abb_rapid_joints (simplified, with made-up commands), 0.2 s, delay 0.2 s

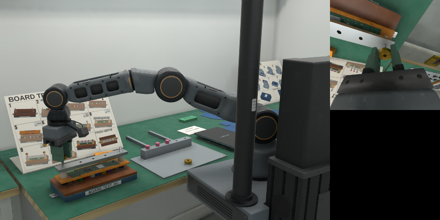R joints -66 59 42 0 78 -154, 316 570 929, 1 1 -100, -64 77 0, 27. Torso joints 452. Base. Camera -693 756 1322, 85 -47 -25, -48 -88 -1
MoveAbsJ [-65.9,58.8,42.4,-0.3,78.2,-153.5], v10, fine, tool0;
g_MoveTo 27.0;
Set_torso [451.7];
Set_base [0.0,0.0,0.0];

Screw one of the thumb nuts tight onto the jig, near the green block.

MoveAbsJ [-65.8,59.0,42.6,-0.3,77.8,-153.6], v10, fine, tool0;
g_MoveTo 16.8;
Set_base [0.1,0.0,0.0];
